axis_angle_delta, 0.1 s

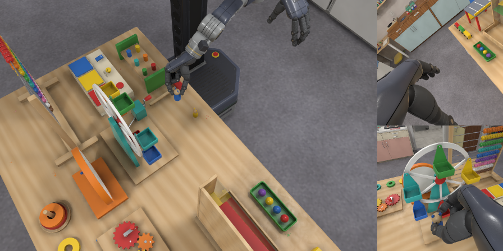R 409 -443 959, 49 -37 -79, -60 -80 -1, 7, tips 15 32 124, 16 62 125, 7 45 62, -10 43 56, -22 42 51. L 512 -95 1112, 0 -4 -100, -100 1 -1, 96, tips 15 12 123, 21 -106 124, 4 -106 125, -13 -107 122, -28 -104 102. Camera 909 -755 1840, -37 27 -89, 60 80 -1

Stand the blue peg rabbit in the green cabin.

right position: -2.8 -3.1 2.5; rotation: 0.00 0.01 -1.00 9.0; gripper: 0.0; thumb: 0.1 1.2 -0.3; index: 0.2 -1.1 -0.4; middle: 0.0 0.0 0.0; ring: 0.0 0.0 0.0; little: 0.0 0.0 0.0
left position: 0.0 0.0 0.0; rotation: -0.22 -0.97 -0.12 0.1
